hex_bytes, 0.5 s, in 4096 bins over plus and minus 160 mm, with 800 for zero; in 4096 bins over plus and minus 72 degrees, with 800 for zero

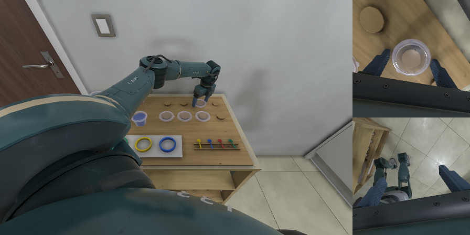R 366 126 -93, 0 100 0, 71 0 -71, 110. L 140 436 598, -10 99 14, 83 1 55, 85. Base. Head 45 43. Camera 463, 0 68 73, 100 0 0

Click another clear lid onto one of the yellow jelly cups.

8008008008008008000008017FC7FE800800800487800800800800800
